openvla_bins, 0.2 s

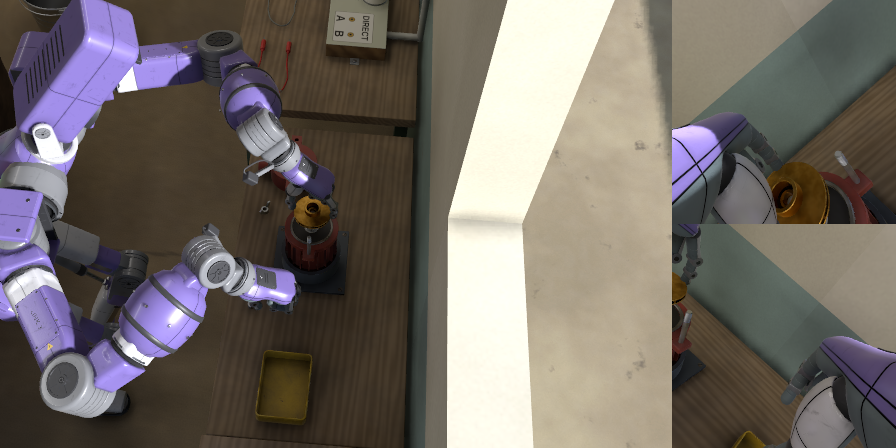R -113 145 1571, -4 53 85, 99 -7 9, 28, tips 15 17 124, 15 76 125, 6 43 74, -10 40 66. L -47 -29 1719, -3 53 84, -97 -22 10, 47, tips 15 -5 124, 15 -89 126, 6 -46 62, -10 -43 56. Base. Camera 2404, 4 -54 -84

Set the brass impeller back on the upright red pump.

127 128 128 128 128 128 73 128 128 128 128 128 128 128 128 128 128 128 128 127 133 136 128 128 128 85 128 128 128 128 128 128 128 128 128 128 128 128 128 128 128
